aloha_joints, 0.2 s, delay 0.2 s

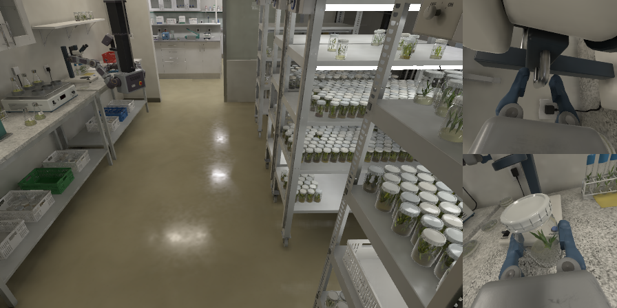R joints 104 42 100 115 34 29 116, 482 -23 283, 78 61 -14, 61 -79 0, 56. L joints 143 1 -25 54 -44 3 -83, 635 210 424, 92 -39 -9, -5 10 -99, 33. Torso joints 301. Base. Camera -2353 2208 1006, 38 -77 -51, -90 -44 0
[2.504, 0.021, -0.431, 0.941, -0.764, 0.054, -1.453, 0.45, 1.820, 0.730, 1.744, 2.013, 0.595, 0.512, 2.025, 0.78, 0.301, 0.000, 0.000, 0.000]

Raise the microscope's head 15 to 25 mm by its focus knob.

[2.585, 0.008, -0.465, 1.084, -0.807, 0.097, -1.498, 0.62, 1.786, 0.378, 1.667, 1.614, 0.454, 0.504, 1.902, 0.65, 0.301, 0.000, 0.000, -0.001]
